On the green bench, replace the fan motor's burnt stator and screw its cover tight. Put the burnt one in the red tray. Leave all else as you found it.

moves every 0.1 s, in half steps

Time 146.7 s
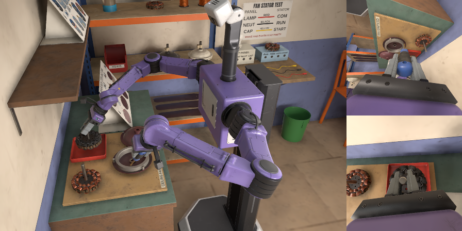C533 R389707540437574477466500594019e473651619 L470670457464581546409479465033e566647402

hold
hold
hold
R496506500e496512496
R490520497
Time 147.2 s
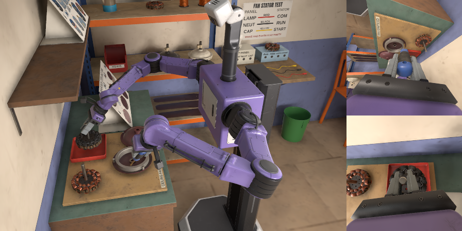C533 R389707540437574477466500594019e473651619 L470670457464581546409479465033e566646402

R488532497
R492532497
R498526500
R504520500
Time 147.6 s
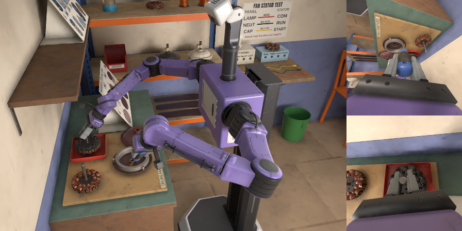C533 R387714539437574477466500594019e472655617 L470670457464581546409479465033e566646402

R506516500
R506516500
R504508500
hold
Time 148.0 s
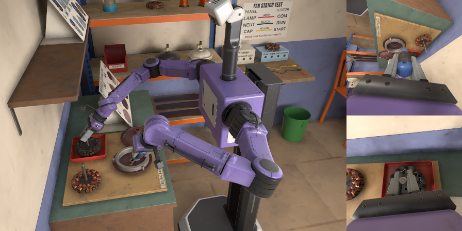C533 R387717539437574477466500594019e472657616 L470670457464581546409479465033e566646402

hold
hold
R502494500500500500500
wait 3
R504492500
hold
hold
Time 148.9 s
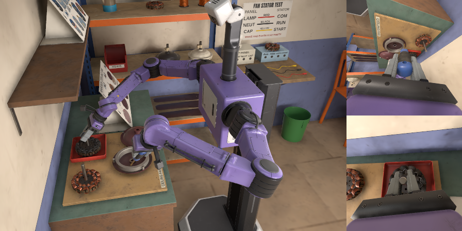C533 R387717539437574477466500594019e472657617 L470670457464581546409479465033e566646402

hold
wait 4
R502498500500500500528
hold
R504498500
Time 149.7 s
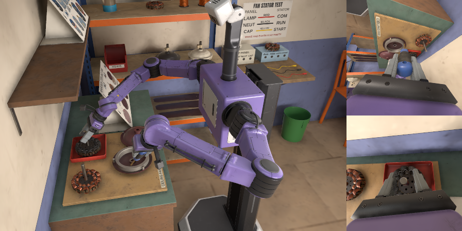C533 R387716539437574477465500594047e472657616 L470670457464581546409479465033e566646402

hold
R502502502
R502484502
R504462502
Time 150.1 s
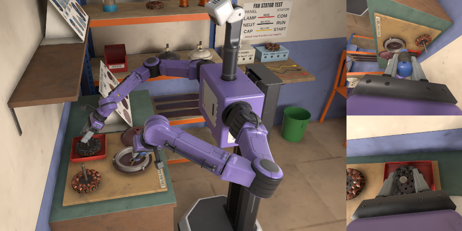C533 R388715539437574477466500594047e472656617 L470670457464581546409479465033e566646402

R508432503
R512414501
R520410480500498500500
R528424450502492500500
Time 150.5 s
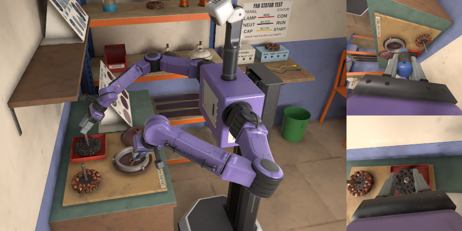C533 R390701538437574476465500594047e473650619 L470670457464581546409479465033e566646402

R539454411502488500500
R543480387502484500500
R549500372500482498500
R549506370500480498500
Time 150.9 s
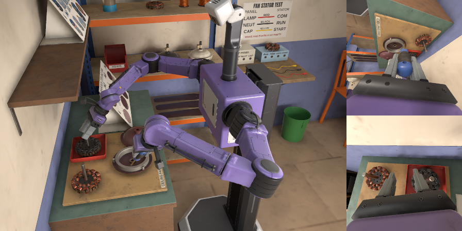C533 R397697518440575471456500590047e470646609 L470670457464581546409479465033e566646402

R551506370500480500500
R551506370500480500500
R548510374498480500500
R546516383498482500500
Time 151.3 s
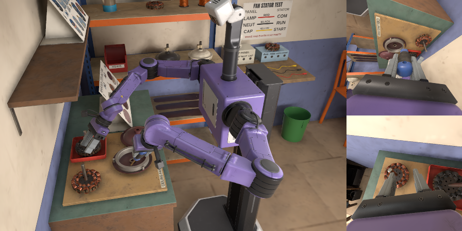C533 R406699495444575464445500584047e469647593 L470670457464581546409479465033e566646402

R533530416498488500500
R518540455500492500500
R505534486
hold
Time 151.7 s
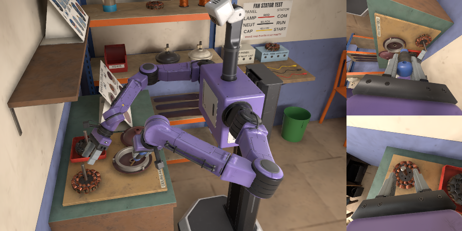C533 R409704486446575461441500581047e469651584 L470670457464581546409479465033e566646402

R500504502
hold
hold
hold
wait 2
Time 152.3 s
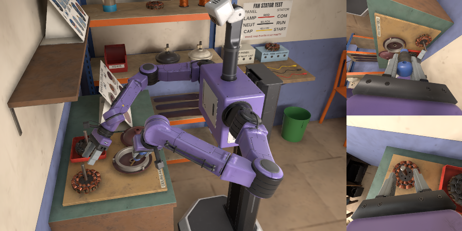C533 R409705486446575461441500581047e469651585 L470670457464581546409479465033e566646402

R498500502
hold
hold
hold
R493516493500500502500
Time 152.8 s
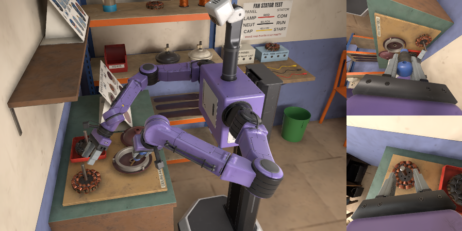C533 R409705486446575461441500581047e469651585 L470670457464581546409479465033e566646402

R483530485
R478544476498500502500
R476544476
R476540478
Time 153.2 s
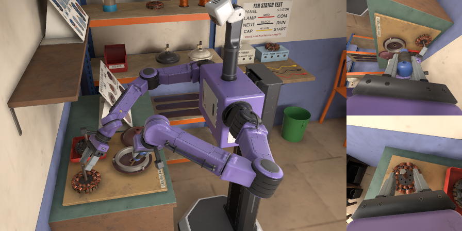C533 R406710484446574461441500581047e470656579 L470670457464581546409479465033e566646402

R477534482
R479528484
R483526485
R489516491
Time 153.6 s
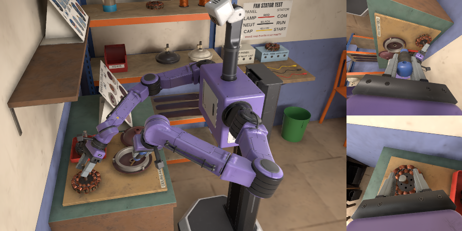C533 R401717480446574461441500581047e473660573 L470670457464581546409479465033e566646402

hold
hold
hold
R500500500
